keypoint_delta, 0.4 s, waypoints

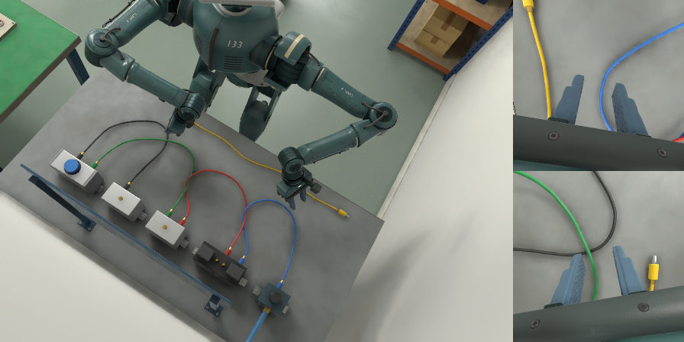R -171 1297 630, -42 90 12, 27 0 96, 35. L 259 1297 372, 26 90 -34, -79 0 -61, 35. Base. Camera 1392, 9 94 34, 100 -9 0

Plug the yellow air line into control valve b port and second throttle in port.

R573523526498500541542501528 L632523494540499512514498546 B500500500
